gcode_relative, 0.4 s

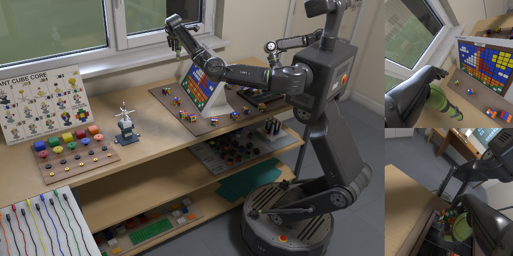R 343 -263 89, 1 0 -100, -96 28 -1, 18, tips 17 24 107, 18 70 108, 6 45 63, -10 43 56, -22 42 51. L 651 254 339, 0 -1 -100, -67 74 -1, 96, tips 15 12 123, 21 -106 124, 4 -106 125, -13 -107 122, -28 -104 102. Base. Camera -529 1457 1086, 54 -61 -58, -73 -68 3

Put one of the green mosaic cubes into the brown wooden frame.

T1 G91 G1 X0.2 Y0.5 Z-5.9 A0.1 B0.3 C0.3 S2.6
